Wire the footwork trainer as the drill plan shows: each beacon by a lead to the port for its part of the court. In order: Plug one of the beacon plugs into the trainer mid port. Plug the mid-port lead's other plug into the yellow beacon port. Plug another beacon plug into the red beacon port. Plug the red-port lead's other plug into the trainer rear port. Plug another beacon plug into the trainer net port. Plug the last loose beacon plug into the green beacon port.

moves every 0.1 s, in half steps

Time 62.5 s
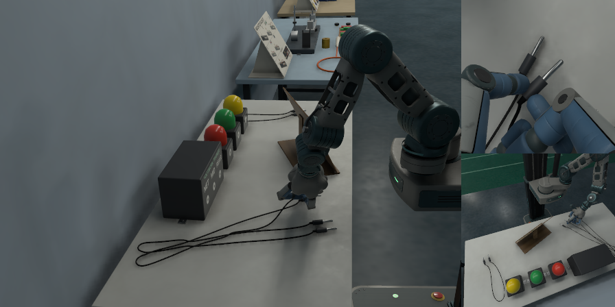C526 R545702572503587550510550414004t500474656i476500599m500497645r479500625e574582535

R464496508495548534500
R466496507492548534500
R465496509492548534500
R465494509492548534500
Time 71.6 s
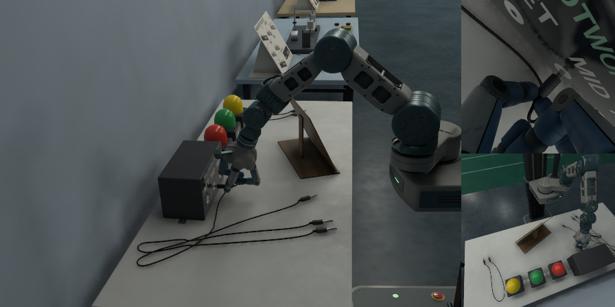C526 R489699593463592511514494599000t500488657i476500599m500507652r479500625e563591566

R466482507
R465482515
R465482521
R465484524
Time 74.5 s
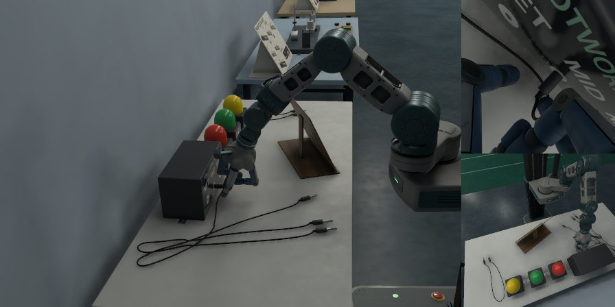C526 R488699594460591512515493599034t500459658i476500599m500512658r479500625e563591567

R526478493513478494500
R529472490520466490500
R526476490525456486500
R520480490526450484500
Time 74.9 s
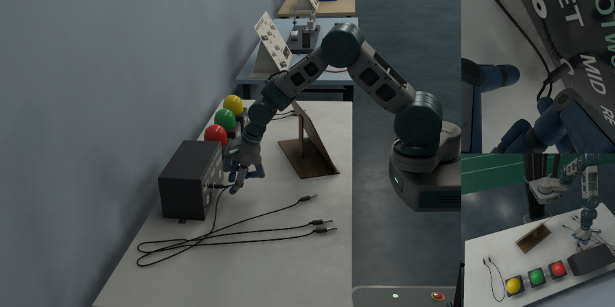C526 R493695592463592515491480598034t500459658i476500599m500512658r479500625e568587563

R518480490526448484500
R518484490528448483500
R515486489528448483500e511496477
R516488488527448482500
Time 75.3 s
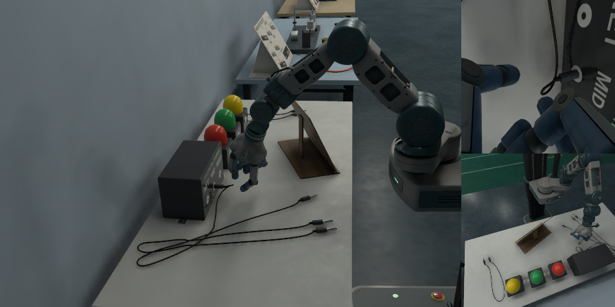C526 R497691590467592520452465581034t500459658i476500599m500512658r479500625e570584559

R519490488525448480500
R519494488524450479500
R521498487524450479500
R522500486524448479500
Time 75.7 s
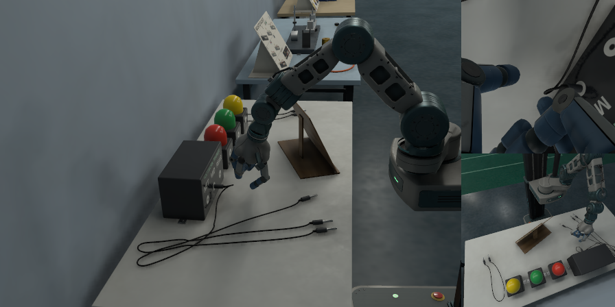C526 R501690587472593525422463550034t500459658i476500599m500512658r479500625e572583555

R523502487523448477500
R523504487521448476500
R526506487521448476500
R528506486521450476500
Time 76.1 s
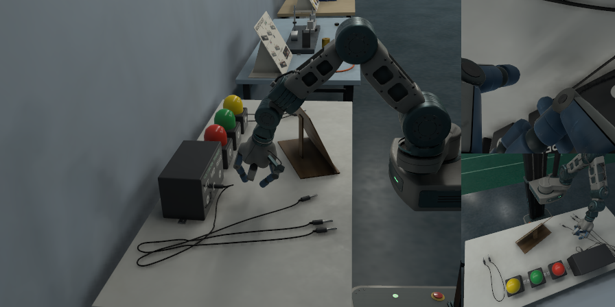C526 R507690585477592530404473510034t500459658i476500599m500512658r479500625e573582551

R529506487520450474500
R528506486519448473500
R529508487519448473500
R532508488517450471500e507504481
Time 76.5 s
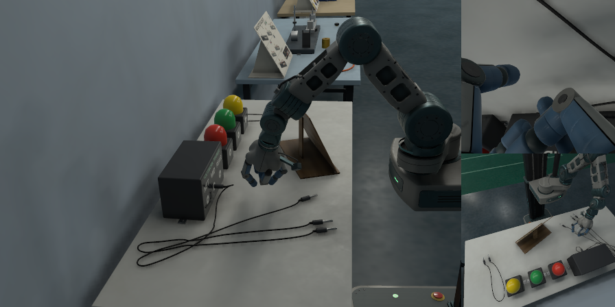C526 R513692582482592535405493470034t500459658i476500599m500512658r479500625e573581548

R532506488517450471500
R532506488516450470500
R533508489516450470500
R535508491513450470500
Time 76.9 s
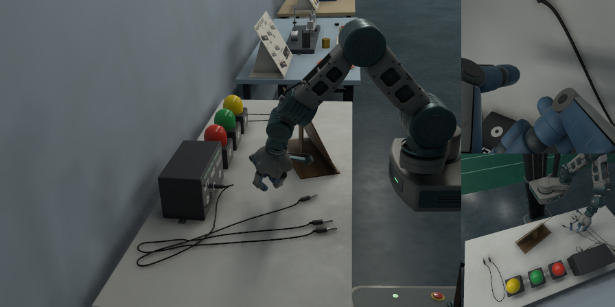C526 R520693580488591541423517438034t500459658i476500599m500512658r479500625e574581544

R536506489512450468500
R536506492513450467500
R536508492513450467500
R539506492510450467500
